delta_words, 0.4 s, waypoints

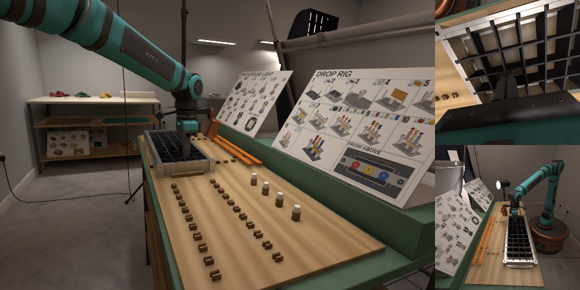R -96 250 743, 0 100 0, -37 0 93, 2. Camera 299, 1 27 96, 100 -5 0

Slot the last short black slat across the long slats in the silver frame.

R right 1 down 2 open 18
